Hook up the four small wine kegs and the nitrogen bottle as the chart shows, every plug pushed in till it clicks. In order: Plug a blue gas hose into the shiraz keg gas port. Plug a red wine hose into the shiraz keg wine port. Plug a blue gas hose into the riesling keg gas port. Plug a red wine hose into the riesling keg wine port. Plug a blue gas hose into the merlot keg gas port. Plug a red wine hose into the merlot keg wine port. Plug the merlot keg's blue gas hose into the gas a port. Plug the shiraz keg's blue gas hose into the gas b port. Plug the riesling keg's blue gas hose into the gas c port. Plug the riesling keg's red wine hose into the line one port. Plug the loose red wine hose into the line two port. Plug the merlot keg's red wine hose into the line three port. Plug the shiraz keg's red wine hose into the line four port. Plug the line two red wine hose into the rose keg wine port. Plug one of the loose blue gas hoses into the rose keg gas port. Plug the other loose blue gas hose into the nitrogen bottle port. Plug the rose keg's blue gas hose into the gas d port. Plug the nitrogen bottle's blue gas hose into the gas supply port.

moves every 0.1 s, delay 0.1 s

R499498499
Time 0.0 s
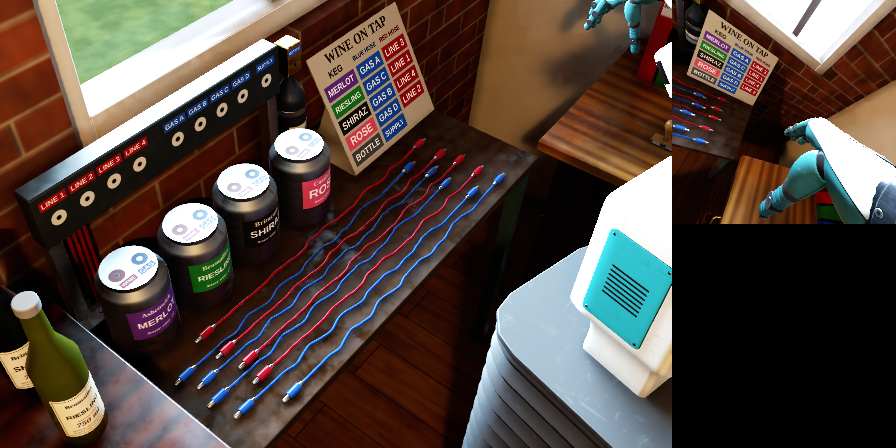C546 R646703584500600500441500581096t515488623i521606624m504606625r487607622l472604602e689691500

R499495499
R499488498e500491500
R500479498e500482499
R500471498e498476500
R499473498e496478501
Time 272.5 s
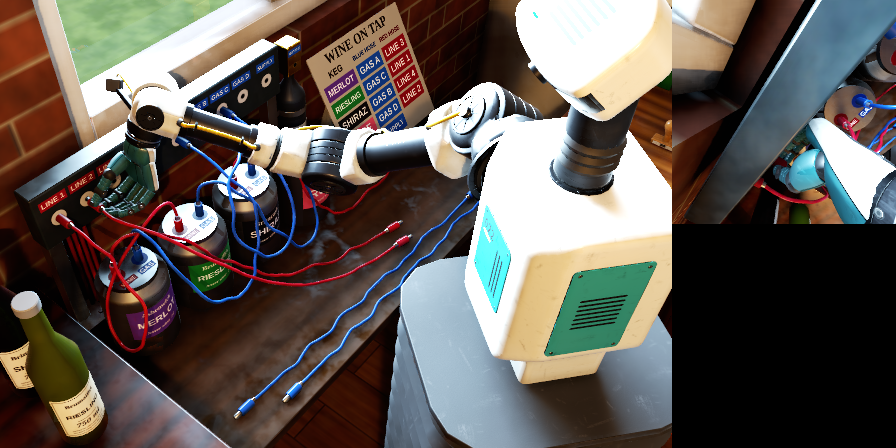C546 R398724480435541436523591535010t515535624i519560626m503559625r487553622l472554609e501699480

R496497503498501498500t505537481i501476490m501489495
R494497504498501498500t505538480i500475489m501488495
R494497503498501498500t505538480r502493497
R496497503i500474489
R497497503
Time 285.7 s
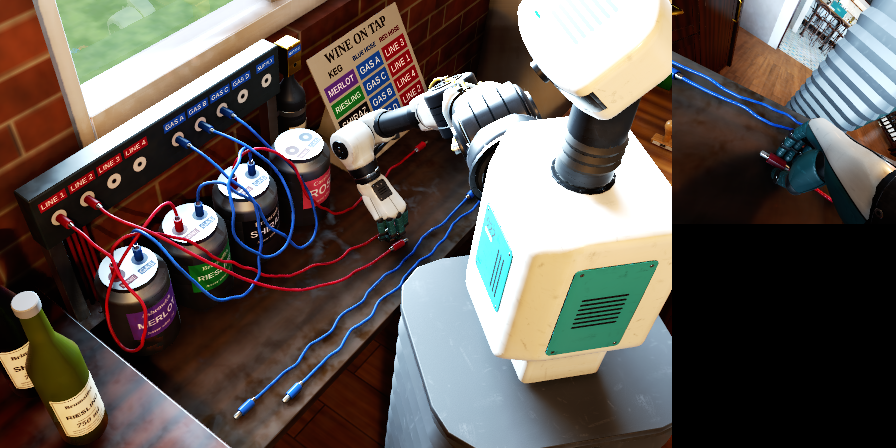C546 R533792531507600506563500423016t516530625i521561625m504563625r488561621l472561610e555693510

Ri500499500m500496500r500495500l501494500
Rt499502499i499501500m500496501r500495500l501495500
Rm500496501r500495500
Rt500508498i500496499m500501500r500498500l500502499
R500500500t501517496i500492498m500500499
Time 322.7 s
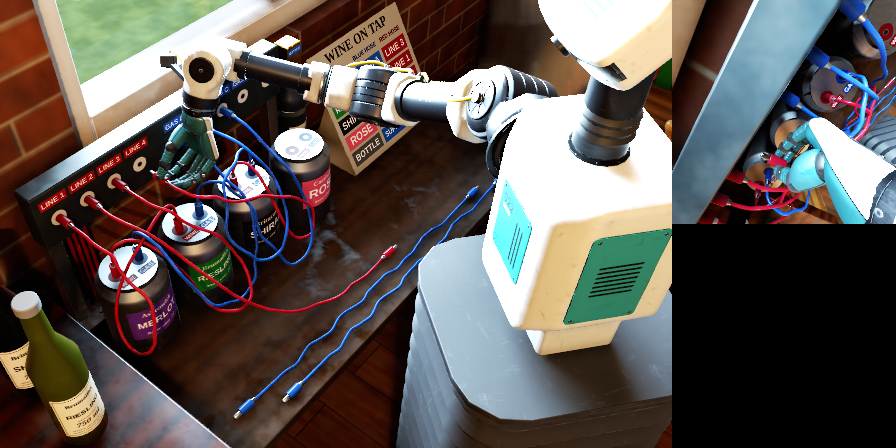C546 R424724498440550437537587534010t514535624i522559627m504560626r487554622l472553609e522689511

Rr501496498
hold
hold
hold
R497497502503500497500
R493496505507500493500
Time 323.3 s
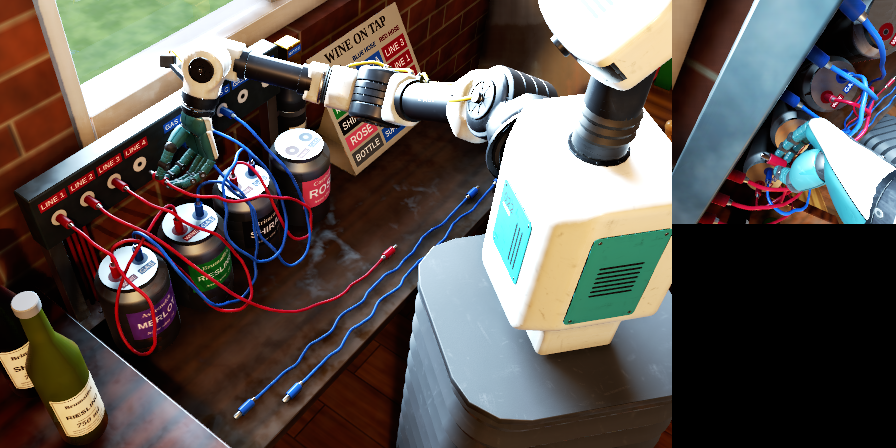C546 R424724498441552438538586535010t514535624i522559627m504560626r487554622l473553609e521689510

R490495506509501491500t504523492
R490496506508501491500t504525490i498482493m500492497
R492497505505501494500t504528489i498481493
R494497504502500497500t504529487i497480492m500491496r501496498
R496498504t504526490i497482493m501493497
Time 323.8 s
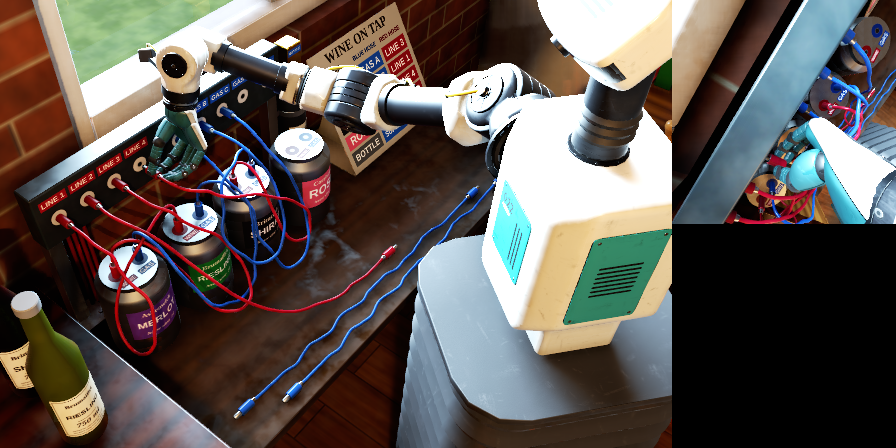C546 R419724502447564444548577543009t514535624i523559627m504559625r487554622l473553609e510686504

R497498504t503523492i498483494
R497498503t503522492i500483494m501494498r500497499
R497498502
R497498501t504525490i498483493m500493497l500499500
Rt504528489i497481493m501492497r501495498
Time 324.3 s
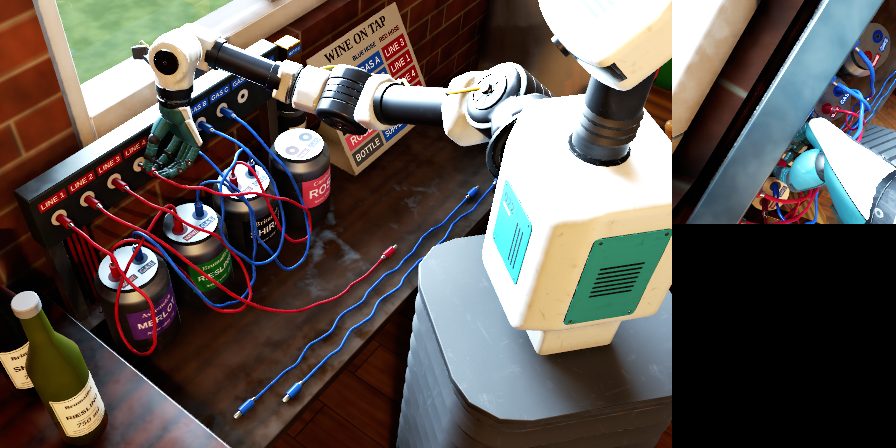C546 R418723503448564444548576543009t513534625i523558627m504559626r487554622l472553609e508685502

Rt505530487i497480492m501491496
hold
hold
R498498502500501500500t506538481i499475489m501489495r501494497
R496498503t507540480i499474488m501488495
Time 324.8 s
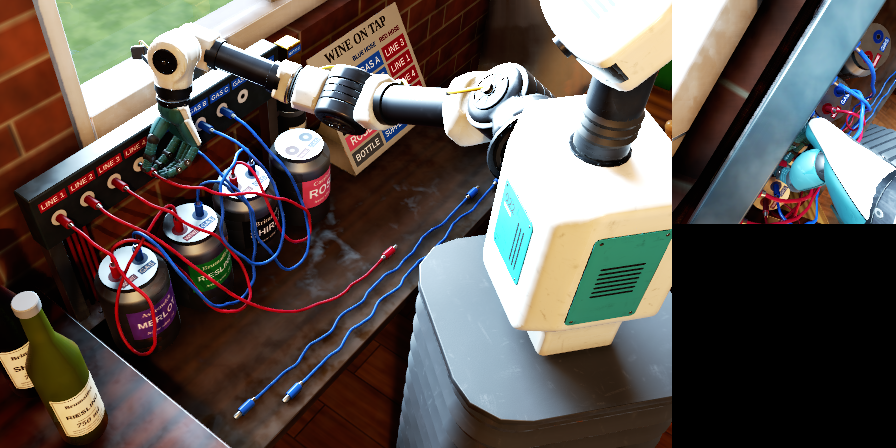C546 R417723504448564444548576543009t513535624i521558627m504559626r487554622l472552609e507684502

R494498504499501499500t507540479i499473488m501488494
R494498503499501499500
hold
R496498502500501500500
hold
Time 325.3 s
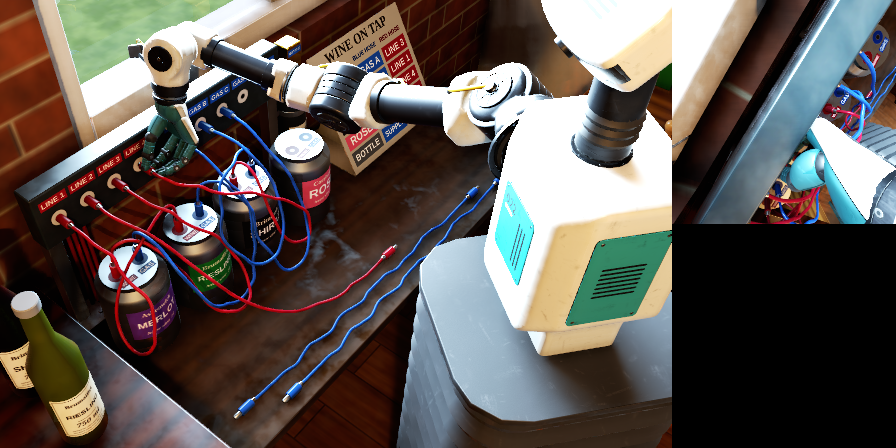C546 R416723504449564443550576542009t512536624i520559627m504560626r487555622l472552609e505682501

hold
R497498502
R496498502501501501500
R495498503
R493498504
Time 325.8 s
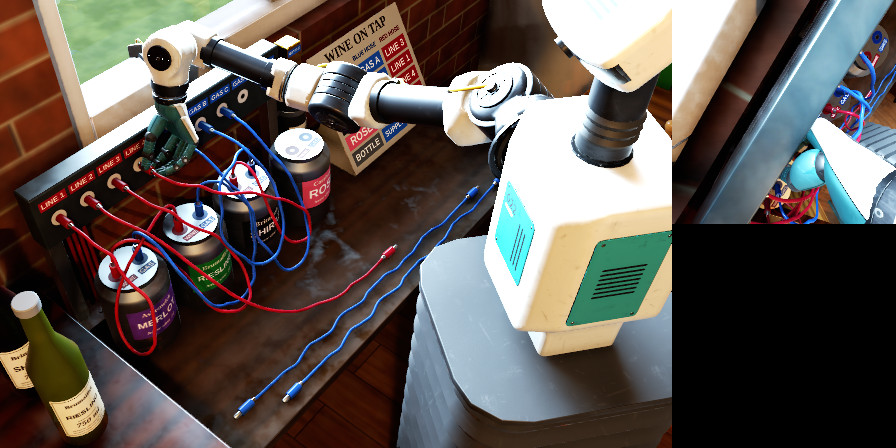C546 R416723505449565443550576542009t512536624i520558627m504561626r487555622l472552609e504682501

R493498505501502501500
R492498505
hold
R495498502500501501500
R496498502
